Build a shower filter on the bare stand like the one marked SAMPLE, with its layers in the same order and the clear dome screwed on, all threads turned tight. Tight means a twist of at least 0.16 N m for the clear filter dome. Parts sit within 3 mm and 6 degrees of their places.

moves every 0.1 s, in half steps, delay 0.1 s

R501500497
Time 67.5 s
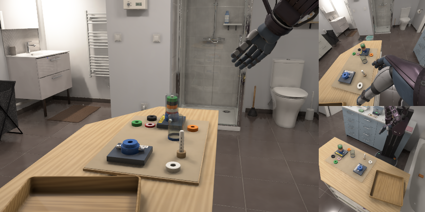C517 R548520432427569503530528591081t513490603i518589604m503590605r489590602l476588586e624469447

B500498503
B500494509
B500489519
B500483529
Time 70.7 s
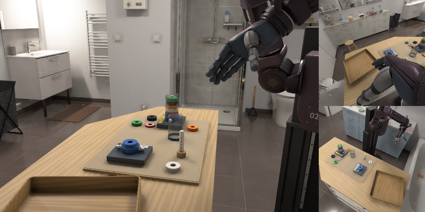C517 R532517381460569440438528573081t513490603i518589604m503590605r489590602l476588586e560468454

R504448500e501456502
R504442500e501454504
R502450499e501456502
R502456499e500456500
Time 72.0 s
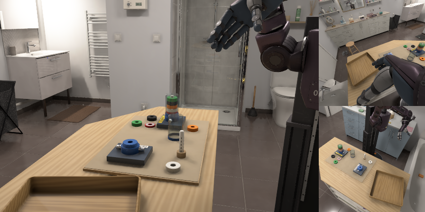C517 R533503381460569440438528573081t513490603i518589604m503589605r489590602l476588586e560452454

Ri497500500m500474495r500479500l501492504
Ri496500500m501455478r501454487l503466504
Ri496500500m502457461r502450465l506448486
Rm501474464r502467455l505456465
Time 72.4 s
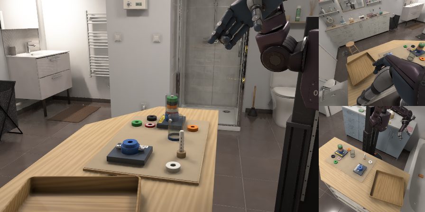C517 R533503381460569440438528573063t513490603i514588604m504540576r491538579l480543583e560452454

Rr501490469l503479463
Rm501498492r501499486
Rl500500493
Rm500500499r500500498
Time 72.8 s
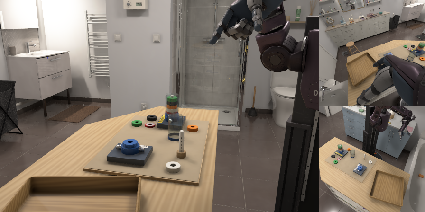C517 R533503381460569440438528573060t513489603i513588604m505536563r492534557l482532553e560452454

R504504499502498499500r500500498l500500497
R502516495502494495500
R501530491505488492500l500500499e466518496
R500546489508484486500l500500499e447530497
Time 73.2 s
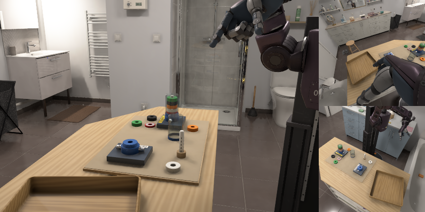C517 R533507380466572439435529570060t513489603i513588604m505536562r492534555l482532550e557454454

R499562487508478482500e432542496
R499576487507474478500e422556498
R500584489505470474500e412570504
R499592496505468473500e407586510
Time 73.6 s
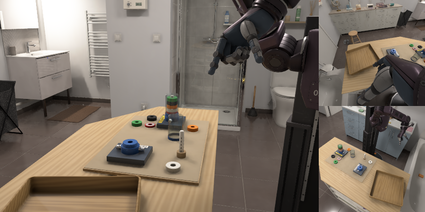C517 R533521378486578439429535561060t513489603i513588604m505536562r492534555l482532550e541465453

R496594501502468471500e407600520
R492596512498470471500e410616532
R485594523494474472500e419624550
R477592536491478476500e431630567
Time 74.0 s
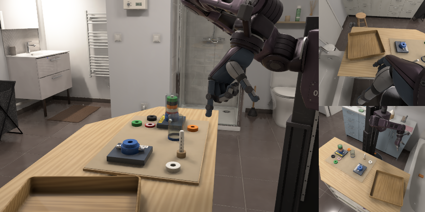C517 R531543381518576438426552543060t513489603i513588604m505536562r492534555l482532550e523487459

R467588549489484483500e447630585
R457582566488490490500e468620600
R448576582490496495500e487610616
R442568599493500503500e507590624
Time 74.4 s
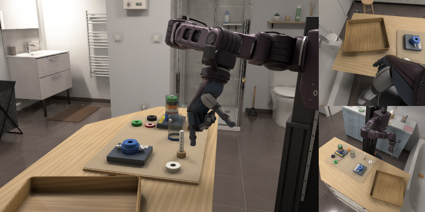C517 R523558392527570434428560534060t513489603i513588604m505536562r492534555l482532550e516512479

R436560614498504511500
R437546627503506520500
R440534634509506524500
R445520637515506528500
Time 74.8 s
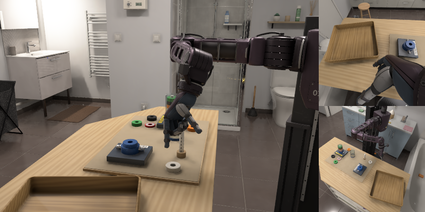C517 R509568418517574435422551537060t513489603i513588604m505536562r492534555l482532550e523521505

R454504631521504533500
R461490622524502534500
R469480608527500531500
R474472594528498528500
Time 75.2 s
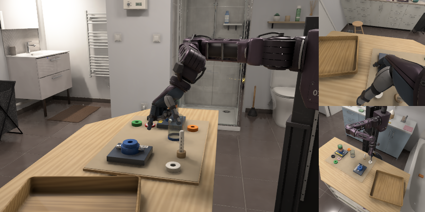C517 R499567447496586449413522545060t513489603i513588604m505536562r492534555l482532550e536522523

R481468578527496526500e541384529
R487472561523496521500e534368515
R490472547522494519500e527382505
R495474532519494516500e522430502
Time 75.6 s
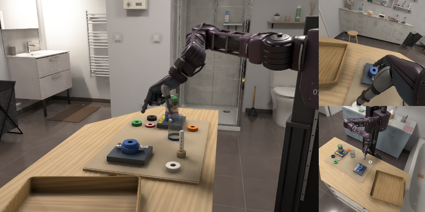C517 R496562458486591460411505545060t513489603i513588604m505536562r492534555l482532550e543506528

R498486516510496509500e513470501
R500498504e505494502
hold
hold
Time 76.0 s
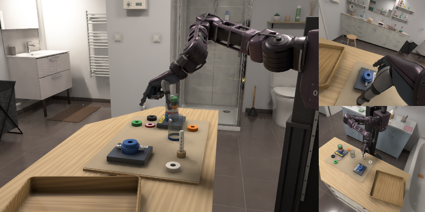C517 R496560460483592464410500543060t513489603i513588604m505536562r492534555l482532550e545502528

hold
hold
hold
R502500495
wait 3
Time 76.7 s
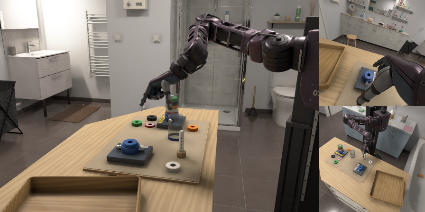C517 R496560460483592464410500543060t513489603i513588604m505536562r492534555l482532550e544503528

R502494499500510500500t500508501i500492501e493496494
R504490500502520499500t500512501i500488501e486490486
R511494500501528497500t500515501i500488500e481486477
R518502502501532497500t500512500e478478470
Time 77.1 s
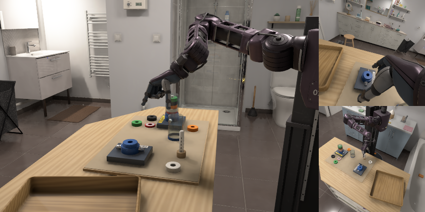C517 R497559461479592467416501554043t513501605i513575606m505536562r492534555l482532550e542501526

R523512504501536497500t500510500i500492499e475454456
R524518506501538497500t500512500i500490500m500500499l501501500e475432439
R526520505501538497500t500504500i500495500m500501500e475430428
R527522505503538497500t501513498i501487498m500500499r500500499e474440426
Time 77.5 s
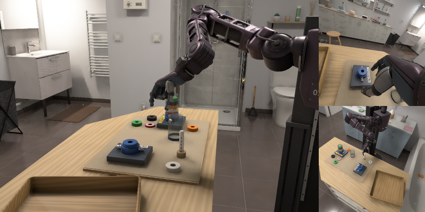C517 R501562462473592473433502574026t513513605i513566605m505537562r492534555l482533550e537490514

R528522506503538497500t500498500i500502500m500500501r500500501e476454430
R526522507501538497500e478466431
R526522507501538497500r500500501e480476437
R526522507501536497500e482484443
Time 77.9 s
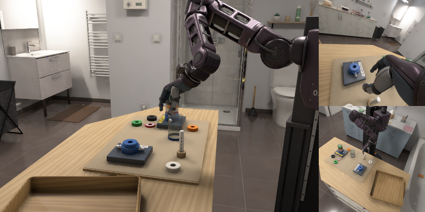C517 R506567464469593483455502589027t513512605i513567605m505536563r492534556l483533550e532482500

R526520507501538497500e483492449
R526520507500538496500e484494453
R526520507500538496500e487494454
R524520508503538497500e487494456
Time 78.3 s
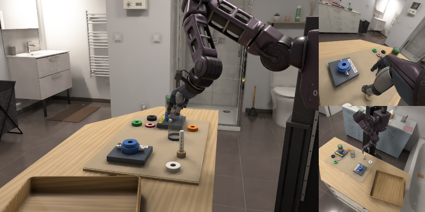C517 R511571466467594492481502598028t513511605i513568605m505536563r492534556l483533550e529481489

R524520508503538497500e489498455
R524520508501536497500e492498456
R524520508501536497500e495496459
R524518506501534497500e496498461
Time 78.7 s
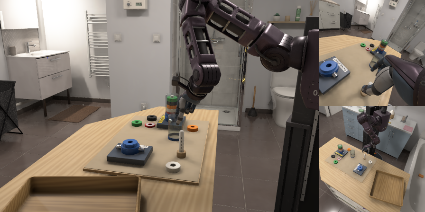C517 R516576468468595502507501600028t513511605i513568605m505536563r492534556l483533550e527480479

R519518504501530497500e497496463
R514516503499524498500e497498465
R507514502499520498500e498502477
R504510500499516498500e496508491
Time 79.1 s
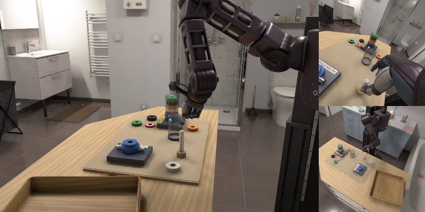C517 R519579469470595508525500597028t513511605i513568605m505536563r492534556l483533550e526480472

R502506499e496508500
Re497506503
hold
hold
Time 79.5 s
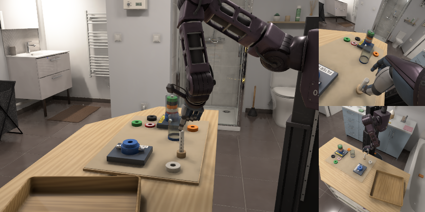C517 R519580469471595509529500596028t513511605i513568605m505536563r492534556l483533550e526481472

hold
hold
hold
R503498501
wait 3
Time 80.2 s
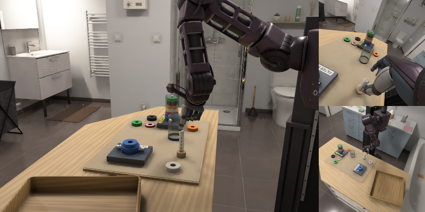C517 R519580469471595509529500596028t513511605i513568605m505536563r492534556l483533550e526481472

R503506501t500506500i500495500
R503516503
R503524503i500495500
R502528499t500505500i500495500
R502530499t500504500i500495500
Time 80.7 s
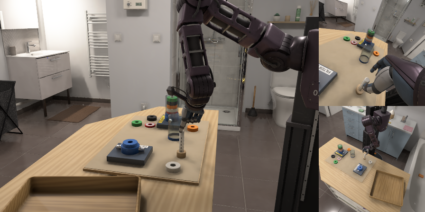C517 R519584470471595509529500596021t513517605i513563605m505536563r492534556l483533550e524485471

R502528499t500504500i500495500
R502520499t500505500i500495500
R502512499t500505500i500495500
R502506499t500505500i500495500
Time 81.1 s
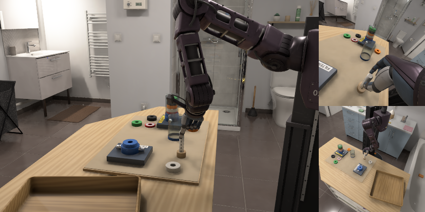C517 R519589470471595509529500596011t513523605i513556605m505536563r492534556l483533550e522489470

Rt500505500i500495500
Rt499505500i500495500
Rt499505500i500494500
Rt500504498i500495498m500500499r500500499
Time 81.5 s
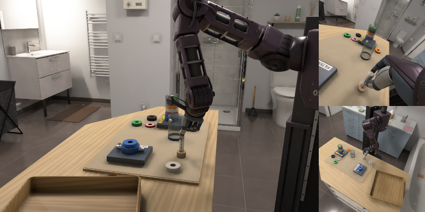C517 R519589470471595509529500596006t513526605i513552606m505536563r492534556l483533550e522489470

Rt501510496i502490496m500500498r500500498l500500499
Rt502516494i503486494m500500497r500500497l500500498
hold
Rm500500497r500500498l500500498
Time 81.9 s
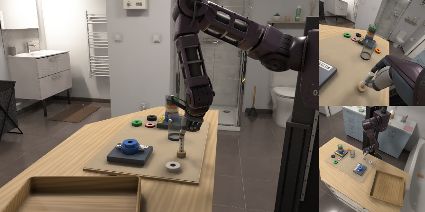C517 R519589470471595509529500596004t512527604i514551605m505537560r492534553l482533548e522489470

Ri501486495m500500497r500500498l500500498
Rr500500498
Rm500500497r500500498l500500498
hold
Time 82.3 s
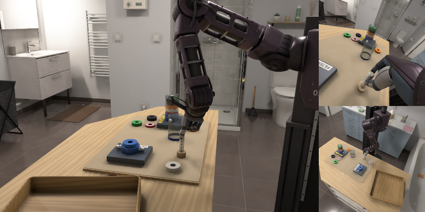C517 R519589470471595509529500596004t512527604i513551605m505537557r492534551l482533546e522489470

R502488499m500500497r500500498l500501498
R502468499502496499500
R489450500502492499500t503515495m500500498r500500498l500501498
R468440499501488502500
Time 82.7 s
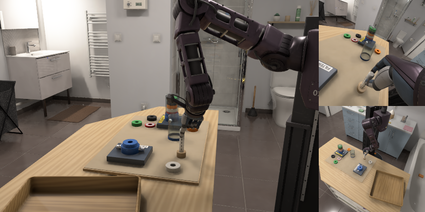C517 R519585470471595509527500596004t512528604i513551605m505537554r492534549l482534544e524484472

R440444499501486502500
R416456498500486500500m500501499r499501499l500501499
R403466498500486500500e509488514
R397468499501484502500
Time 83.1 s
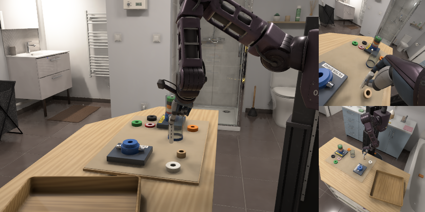C517 R502574470471595505517500599004t513528604i513551605m505538553r492535548l482535543e528479477

R400470497501484502500
R407470497501486502500r500501499
R416480498501486502500
R426492498501486502500
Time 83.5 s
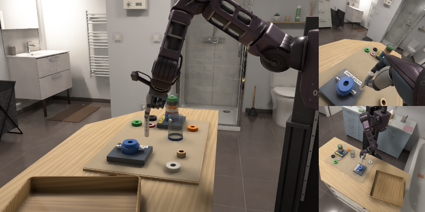C517 R485569470470595503508500600004t513528604i513551605m505538553r491535547l482536542e527480478

R448510498501488502500
R472526500501492502500
R491526499501494502500
hold
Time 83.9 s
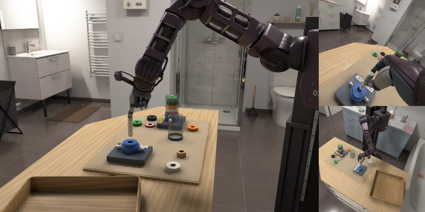C517 R475573469470595501500499600004t513528604i513551605m505538553r491536547l482536542e524485477

R504502499
hold
hold
hold
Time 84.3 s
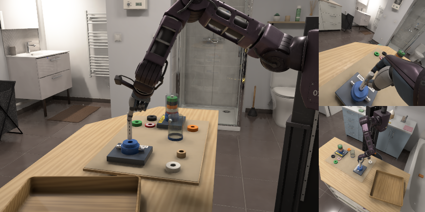C517 R475573469469595501500499600004t513528604i513551605m505538553r491536547l482536542e524485477

R501500497502500499500
R502502495506500498500
R502506493507500497500
R502508493
R502508495502500499500
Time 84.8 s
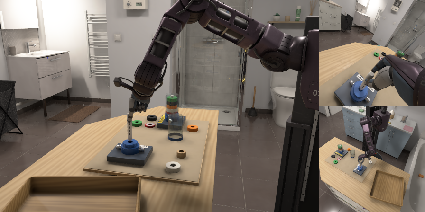C517 R475575468471596504500496600004t513528604i513551605m505538553r491536547l482536542e523486474

R504508499
R503510501
R502510499
R502510499
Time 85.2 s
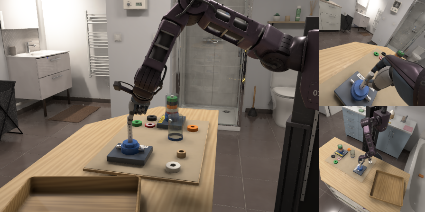C517 R475576468471596505500495600004t513528604i513551605m505538553r491536547l482536542e522488473

R502510499
R502508499
R502508499
hold
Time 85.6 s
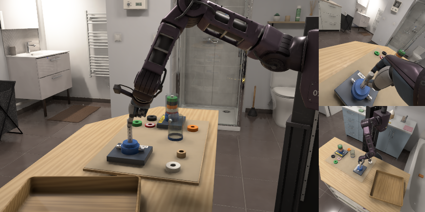C517 R475579468471596504500495600004t513528604i513551605m505538553r491536547l482536542e522489472

R504502500
hold
hold
hold
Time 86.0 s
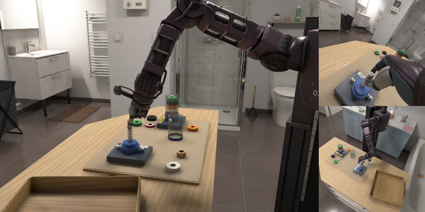C517 R475579468471596504500495600004t513528604i513551605m505538553r491536547l482536542e522489472

Rt500507498i501493498
Rt499500500i500499500
Rt500498500i500502500
R502496499t501496500i500504500
R502482499500502500500t501490500i500511500m500500502r500500501l500499501
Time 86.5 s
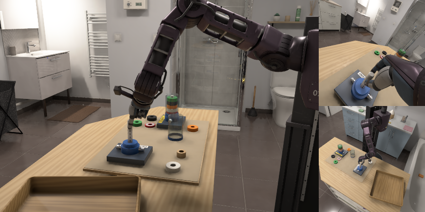C517 R475579468471596504500495600008t513525605i513552605m505538553r491536547l482536542e522489472

R503464501500506500500t500478500i500522500m500500503r500499505l501497503
R503440503500512500500t500479500i500521500m500500505r500499504l500499503e519460495
R504428511497516499500t499486500m500500505l501499505e525452497
R509444541497520499500m500500505r500498503
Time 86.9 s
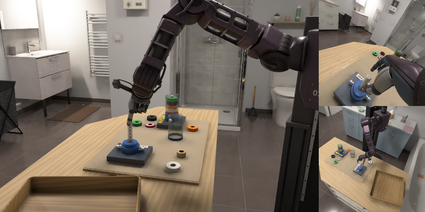C517 R475571469471596506505496600038t513505605i513574606m505538557r492535551l482534545e525482472

R515478573497524499500m500499504r500498503l500499503
R519514594499524498500m500499503l500499502
R519536594499520498500r500500502l500500502
R520548593500518500500
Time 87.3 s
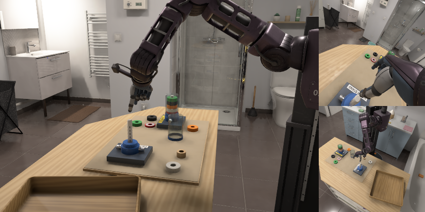C517 R478569486474596508522498597042t512502605i513577606m505537562r492533554l482532549e527481483

R522548590500518500500
R522546590500518500500r500501501
R520546591499518498500
R519548594497518499500
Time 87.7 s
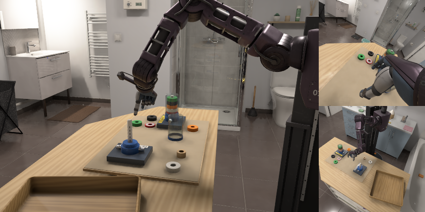C517 R482579505476596511535498594042t512502605i513577606m505537562r492533555l482533550e526487492

R520548591498518501500
R520548593500518500500
R520546591500518500500
R518544585499518498500
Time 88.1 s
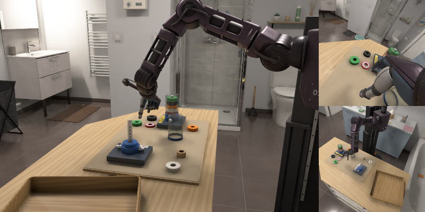C517 R486590525478597512546499589042t512502605i513577606m505537562r492534555l482533550e526494499

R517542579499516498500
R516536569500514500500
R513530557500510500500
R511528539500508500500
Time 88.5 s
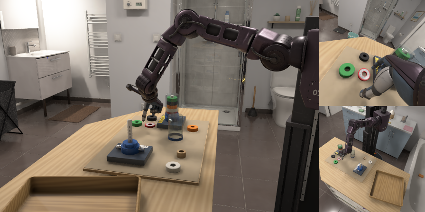C517 R489597540480597514555500584042t512502605i513577606m505537562r492534555l482533550e525502504

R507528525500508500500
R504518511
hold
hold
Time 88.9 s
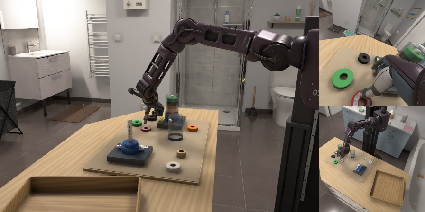C517 R490602543480597514558500581042t512502605i513577606m505537562r492534555l482533550e525506506

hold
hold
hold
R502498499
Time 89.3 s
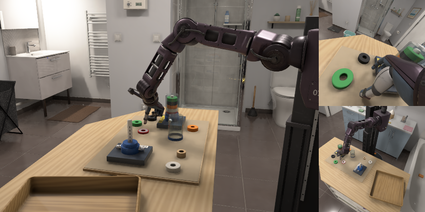C517 R490601543480597514558500582042t512502605i513577606m505537562r492534555l482533550e525506506

R499492492501496502500
R495480481501488504500
R489474461502478506500
R482476441505472507500
